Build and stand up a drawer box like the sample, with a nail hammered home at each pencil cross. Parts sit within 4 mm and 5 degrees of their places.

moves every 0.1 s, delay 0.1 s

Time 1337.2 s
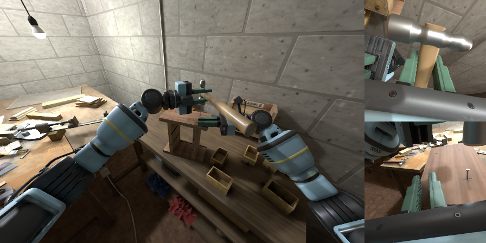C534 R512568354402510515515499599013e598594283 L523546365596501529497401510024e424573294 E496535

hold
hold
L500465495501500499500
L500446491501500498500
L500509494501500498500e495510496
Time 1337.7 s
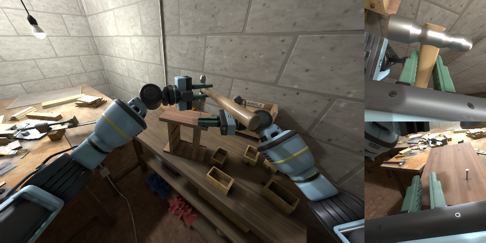C534 R512568354402510515515499599013e598594283 L523533363596499529496401509024e424566295 E496535

L500600501e501563479
L499561504
L500442501
L501426500e495449517
L502522499e498510496
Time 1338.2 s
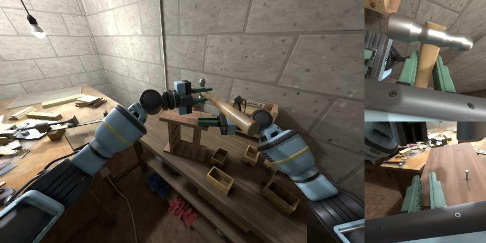C534 R512568354402510515515499599013e598594283 L523535362596498529495401509024e423568295 E496535

L500594504e504558481
L499518504e501512496
R500513502 L500416500e497444518
L501455499e497469510
L501569501e503543485
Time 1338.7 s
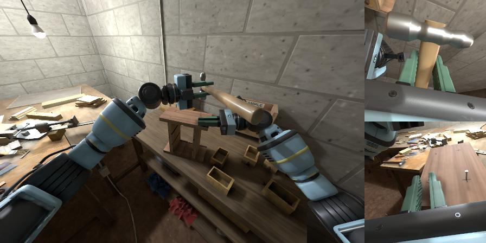C534 R512568355402510515515499599013e598594284 L523543362596499529496400509024e422568295 E496534

L499579505
L499467503
L501419500e494442519
L502495498e497494501
L500592503e504557480
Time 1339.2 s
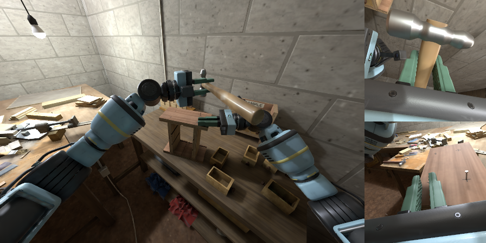C534 R512568355402510515515499599013e598594284 L523541362596499529496400509024e422571295 E496535

L498542505e502528491
L500425501e497452516
L501439500e495457514
L501549499e501529490
L499588504e504557481
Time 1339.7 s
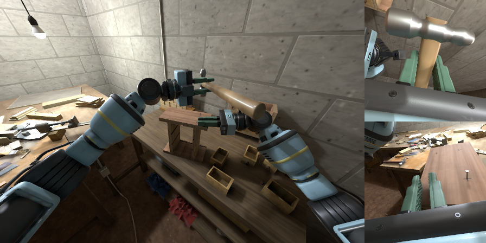C534 R512568355402510515515499599013e598594284 L523547362596499529496400509024e422575293 E496534

L499493503e500496502
L501416500e496442519
L502475499e498482506
L500584502e505553482
L498561505e503540487
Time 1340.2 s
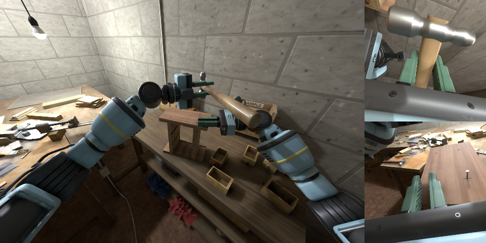C534 R512568355402510515515499599013e598594284 L523554362596499529496401509024e423579292 E496534

L500444502e498464512
L502426500
L501518498
L499595504e505561479
L499546504499500499500e502529490
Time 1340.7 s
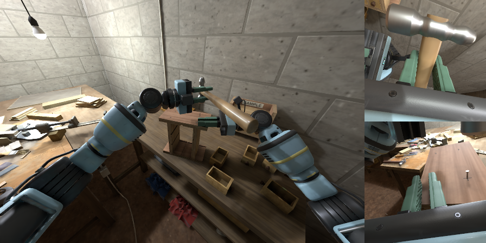C534 R512568355402510515515499599013e598594284 L523556362596498529495401509024e424581290 E496534

L501470501e496479507
L501465500e494473510
Le498489503
hold
hold
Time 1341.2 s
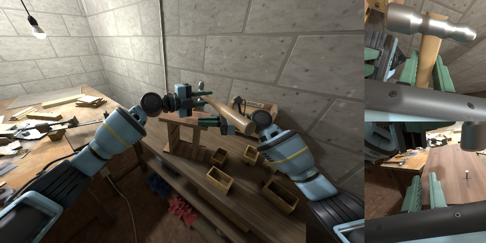C534 R512568355402510515515499599013e598594283 L523547362596498529495401510023e422575293 E496534

hold
L501497501
L500489501
L499481501501500500500
L496477498505499502500
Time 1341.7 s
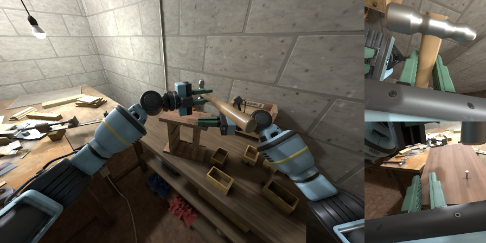C534 R512568355402510515515499599013e598594283 L523543362596498529495401509023e422572293 E496535

L493478496510498504500
L490486494514498505500
L489496492515497505500e482498497
L489500492516497505500e480500496
L489499492516497506500
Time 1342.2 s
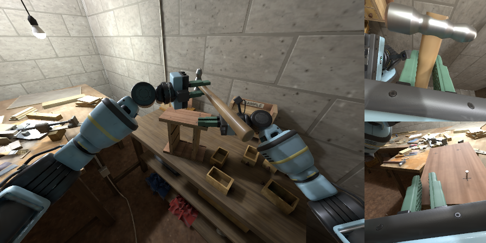C534 R512568355402510515515499599013e598594283 L518537358594499533505401485023e414569293 E496535

L488499492516497506500
L488499492516497506500
L488500493516497506500
L489499493516497506500
L489500492516497506500
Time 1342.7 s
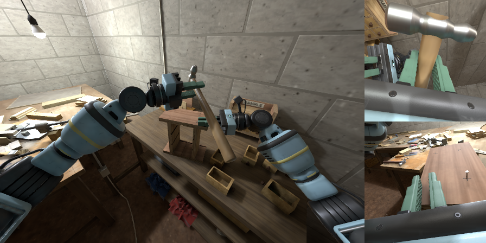C534 R512568354402510515515499599013e598593283 L511536353592500539518412456023e405568290 E496535

L489499492516497506500
L488499492516497506500
L488499492516497506500e483497493
L488499492516497506500
L488498492516497506500
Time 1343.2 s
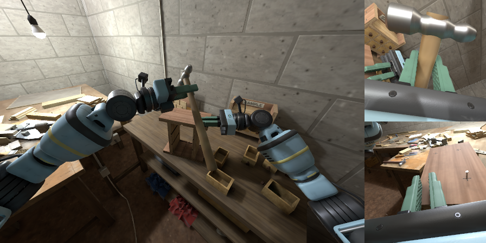C534 R512568354402510515515499599013e598593283 L505536348590498544531432434023e396568286 E496535

L489499492516497506500
L489499492516497505500
L489499492516497505500
L488499492516497506500
L488499492516497506500
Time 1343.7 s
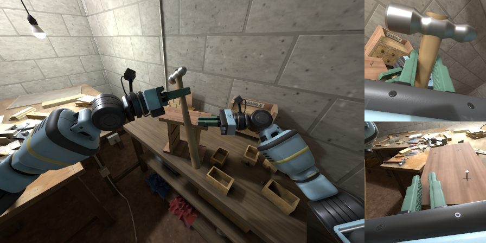C534 R512568354402510515515499599013e598593283 L498535343588494547541459419023e389568281 E496535

L488499492516497506500
L489499493516496506500
L489498493516496506500
L491499493514497505500
L491499494512498504500
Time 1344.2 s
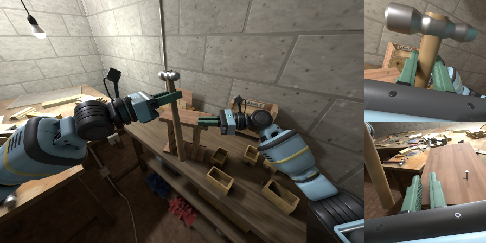C534 R512568354402510515515499599013e598593283 L492534338586489550549489414023e383569276 E496535

L493499496509499503500
L495499497507499503500
hold
hold
hold
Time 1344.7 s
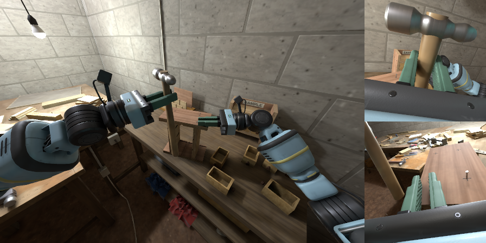C534 R512568354402510515515499599013e598593283 L490534336585487550551500414023e380569274 E496535

hold
hold
L499500502
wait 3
L500500501500500500510
L500500501500500500505
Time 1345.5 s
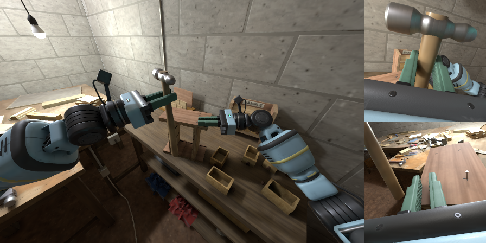C534 R512568354402510515515499599013e598593283 L490534336585487550551500414024e380568274 E496535

hold
hold
hold
hold
L501501502499500503500
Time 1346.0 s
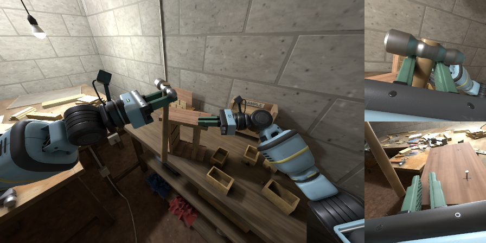C534 R512568354402510515515499599013e598593283 L490534336585487551551500414028e380568274 E496535

L502503502495500509500
L501503501494500510500e493468501
L499501501497499506500
L499501502
hold
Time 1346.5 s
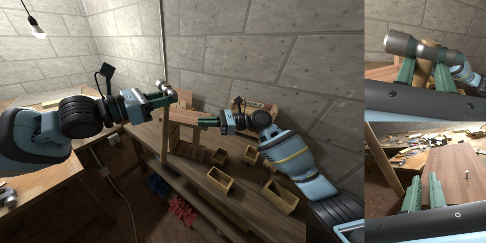C534 R512568355402510515515499599013e598594283 L490535336586500552552500414029e378560275 E496534

hold
L500500501500500500472
L500500501
hold
hold
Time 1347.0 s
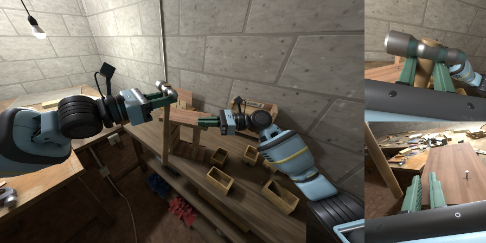C534 R512568355402510515515499599013e598594283 L490536336586500552552500414025e378560274 E496535

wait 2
L501501502497501506500
L501502501493501512500
L500502501492500514500
L500504501492500513500
L500503501495500508500
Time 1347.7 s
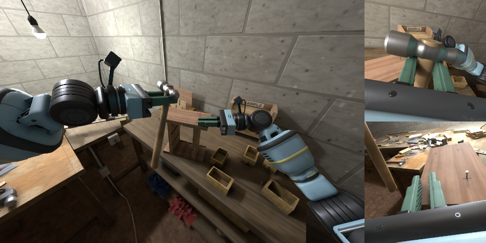C534 R512568355402510515515499599013e598594283 L490537336584522550551500414025e378547276 E496535

L500501501
hold
hold
hold
L500500501500500500510
L500500501500500500504
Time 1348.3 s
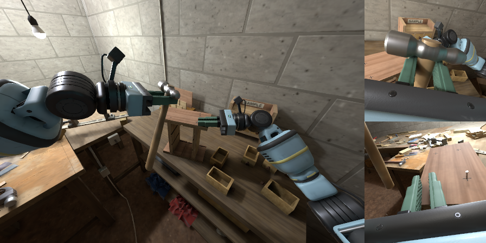C534 R512568355402510515515499599013e598594283 L490537336584524549551500414033e378546276 E496535

hold
hold
L500499502501500499500
L500498502504500494500
L500497502506500489500
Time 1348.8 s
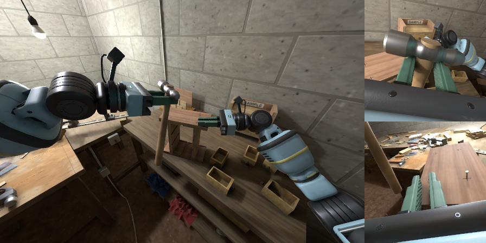C534 R512568355402510515515499599013e598594283 L490537336584520550551500414029e378548276 E496535

L500496502508500486500
L500495502508500487500
L500497501505500492500
hold
hold
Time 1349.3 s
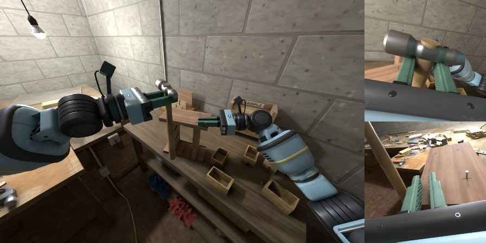C534 R512568355402510515515499599013e598594283 L490535336586500551551500414029e378558274 E496535

hold
L500500501500500500471
hold
hold
hold
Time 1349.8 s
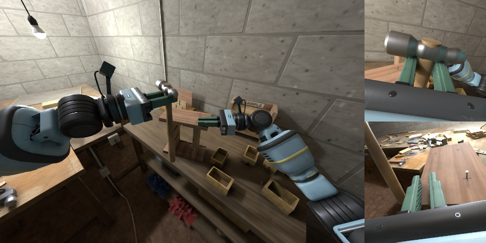C534 R512568355402510515515499599013e598594283 L490535336586500551551500414025e378558274 E496535

hold
L500500502
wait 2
L503501504496501498500
L506501507492501496500
L509502510489501495500
L510502512486502494500
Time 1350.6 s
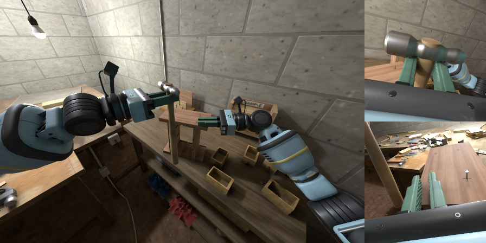C534 R512568355402510515515499599013e598594283 L492536338587501550550489414025e380558276 E496535

L511502513484502493500
L512502513484502493500
L513502513483502493500
L512502514483502492500
L512502514483502492500
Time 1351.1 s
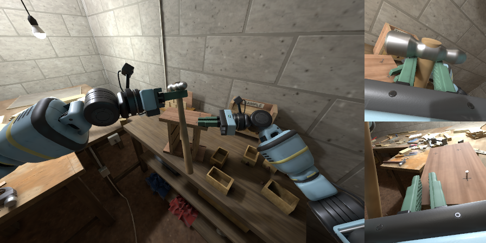C534 R512568355402510515515499599013e598594283 L499537345589504546543456421025e387557282 E496535

L512502514483502492500
L512501514483502493500
L512502514483502493500
L512502514483502492500
L512502514483502492500e518505509
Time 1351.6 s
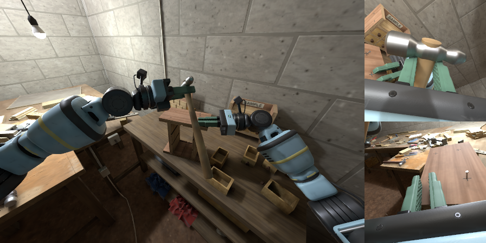C534 R512568355402510515515499599013e598594283 L505538352591505541531427439025e396560287 E496535

L512502514483503492500e517504508
L513502514483503492500e518504508
L512502514483502493500e519505507
L512501513483502493500e519504506
L512501513483502492500
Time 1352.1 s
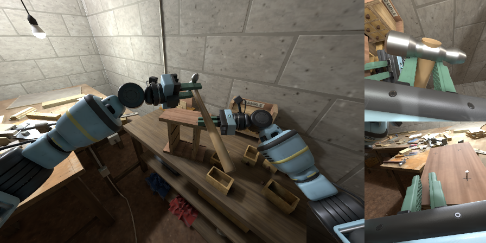C534 R512568355402510515515499599013e598594283 L512539358594504535517408464025e406562292 E496535

L512502514483502492500
L513503514483502492500
L512501514483502493500
L512501514483502493500
L511502513484502493500
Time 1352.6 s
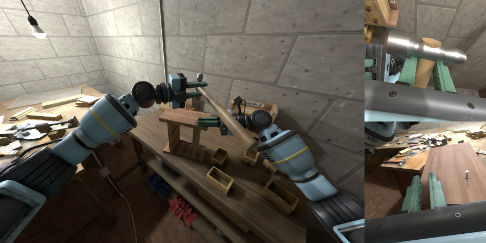C534 R512568355402510515515499599013e598594283 L519540365595500530502400495025e418564295 E496535

L510509511487501494500
L507515508490501495500e510507501
L503518505
L500516503
L500509502
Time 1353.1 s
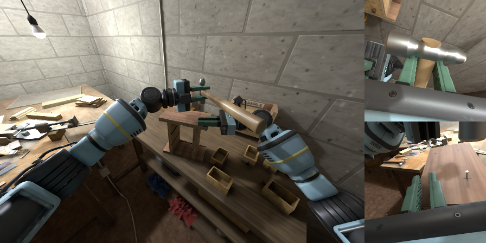C534 R512568354402510515515499599013e598593283 L522547368596498529495401509025e423568294 E496535

L500504501499500500500
hold
hold
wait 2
L500465498499500504500
L500447496498500508500
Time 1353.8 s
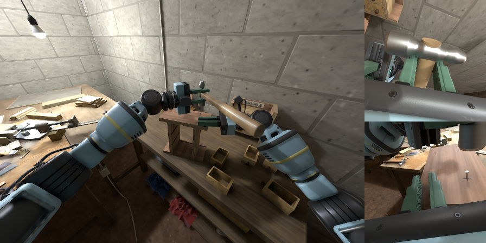C534 R512568354402510515515499599013e598594283 L522547368596499529496401510025e422565295 E496534

L500509497e492490500
L500600502499500502500e498556488
L499560504
L500442501e500464507
L501427501
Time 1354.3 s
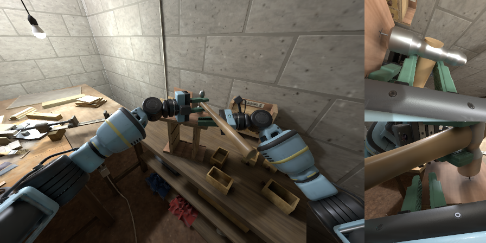C534 R512568354402510515515499599013e598593283 L522553367596506529502401511025e421563295 E496535

L501520499e499512497
L499593503e501559488
L498517504e499512498
L501417501e500444511
L502456499499500501500e499469506
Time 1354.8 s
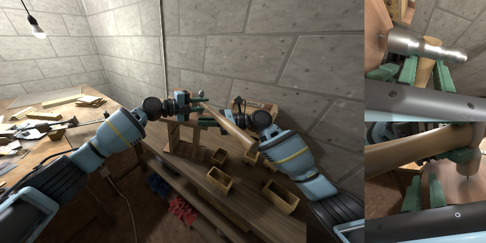C534 R512568354402510515515499599013e598593283 L521548367596505529502401511025e421560295 E496535

L501568500e501542491
L498578505
L499468503
L501419500e499444511
L502495498e498494501
